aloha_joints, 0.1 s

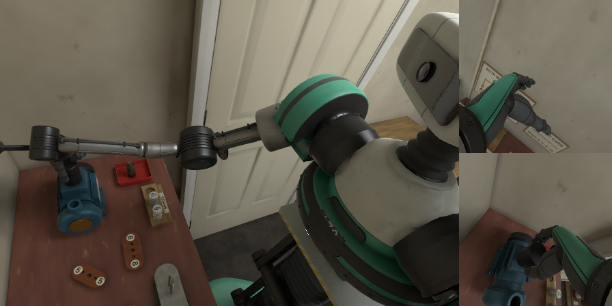R joints 48 21 -9 54 -16 -100 85, 560 -474 1046, 1 0 -100, -15 -99 0, 56, tips 15 11 124, 24 82 125, 6 82 125, -10 40 62, -22 39 56. L joints 38 22 -8 134 16 -88 95, 505 163 1429, 70 -65 -30, -70 -71 -8, 96, tips 15 12 123, 21 -106 124, 4 -106 125, -13 -107 122, -28 -104 102. Torso joints 438. Base. Camera 419 119 1671, -39 -61 -69, -91 38 18
[0.671, 0.393, -0.135, 2.333, 0.285, -1.530, 1.664, 1.00, 0.015, 0.012, 0.123, 0.021, -0.106, 0.124, 0.004, -0.106, 0.125, -0.013, -0.107, 0.122, -0.028, -0.104, 0.102, 0.843, 0.375, -0.151, 0.940, -0.286, -1.746, 1.490, 0.58, 0.015, 0.011, 0.124, 0.024, 0.082, 0.125, 0.006, 0.082, 0.125, -0.010, 0.040, 0.062, -0.022, 0.039, 0.056, 0.438, 0.000, 0.000, 0.000]

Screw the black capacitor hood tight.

[0.672, 0.392, -0.136, 2.332, 0.284, -1.532, 1.664, 1.00, 0.015, 0.012, 0.123, 0.021, -0.106, 0.124, 0.004, -0.106, 0.125, -0.013, -0.107, 0.122, -0.028, -0.104, 0.102, 0.657, 0.488, -0.154, 1.226, -0.110, -1.605, 1.164, 0.58, 0.015, 0.011, 0.125, 0.024, 0.082, 0.125, 0.006, 0.082, 0.125, -0.010, 0.040, 0.063, -0.021, 0.039, 0.057, 0.438, 0.000, 0.000, 0.000]
